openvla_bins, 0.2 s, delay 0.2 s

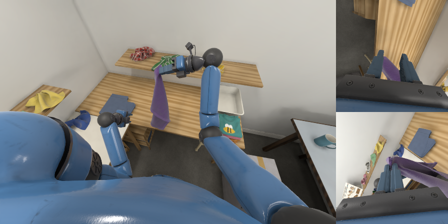R -27 -195 543, -88 3 48, 48 0 88, 5. L -260 40 762, 15 1 99, 20 -98 -1, 38. Base. Camera 1716, 0 -58 -82

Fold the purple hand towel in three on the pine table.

128 128 128 128 128 128 15 128 128 128 128 128 128 102 152 128 128
